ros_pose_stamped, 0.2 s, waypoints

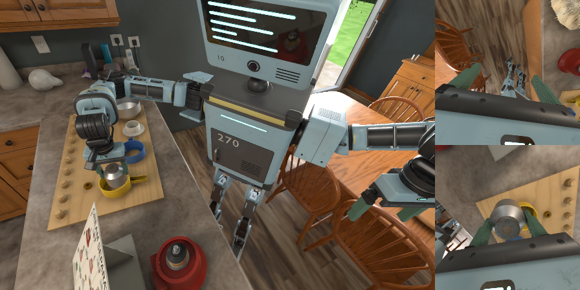R 409 -340 209, 1 1 -100, 69 -72 0, 67. L 271 403 388, 0 0 -100, 49 -87 0, 110. Base. Camera 652 164 797, -66 -30 -69, -47 88 6
right_pose: {position: {x: 0.4094, y: -0.3395, z: 0.2087}, orientation: {x: -0.928, y: -0.372, z: -0.006, w: 0.003}}
right_gripper: {position: 0.0669}
left_pose: {position: {x: 0.2710, y: 0.4032, z: 0.3878}, orientation: {x: -0.968, y: -0.251, z: -0.002, w: 0.002}}
left_gripper: {position: 0.1100}
base: {forward: 0.0000, left: 0.0000, turn_left: 0.000}

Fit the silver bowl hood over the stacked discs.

right_pose: {position: {x: 0.4313, y: -0.2771, z: 0.2207}, orientation: {x: -0.894, y: -0.448, z: -0.006, w: 0.003}}
right_gripper: {position: 0.0610}
left_pose: {position: {x: 0.2711, y: 0.4035, z: 0.3879}, orientation: {x: -0.968, y: -0.251, z: -0.002, w: 0.001}}
